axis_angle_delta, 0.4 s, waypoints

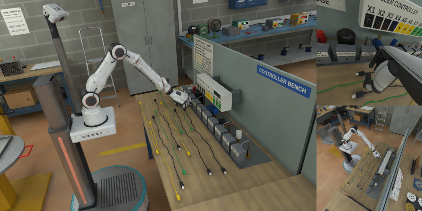R 739 124 50, 17 26 -95, 85 -53 0, 10, tips 24 44 155, 25 89 157, 9 61 106, -14 57 94, -30 56 85. Base. Camera 282 -1368 912, 15 87 -47, 97 -22 -11

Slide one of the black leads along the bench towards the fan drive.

position: 1.1 1.7 -1.4; rotation: -0.84 0.52 0.19 7.2; gripper: 1.1; thumb: 0.0 0.0 0.0; index: 0.0 0.0 0.0; middle: 0.0 0.0 0.0; ring: 0.0 0.0 0.0; little: 0.0 0.0 -0.1
base: 0.0 0.0 0.0
